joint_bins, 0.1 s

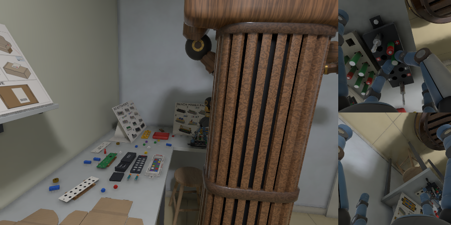R joints 81 88 -106 140 76 -81 -30, 428 -350 287, 0 0 -100, 0 100 0, 195, tips 0 -110 179, 109 0 179, 0 109 179, -109 0 179. L joints -95 50 116 118 -43 -90 -9, 454 101 57, 0 0 -100, -92 -40 0, 9, tips 0 14 178, 115 0 177, 0 -15 178, -116 0 177. Torso joints 492. Base. Camera -856 294 553, 97 7 -23, 9 -100 4

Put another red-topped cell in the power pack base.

128 128 128 128 128 128 128 255 128 128 128 128 128 128 128 128 128 128 128 128 128 128 128 128 128 128 128 0 128 132 131 128 128 128 128 122 132 128 128 128 128 128 128 128
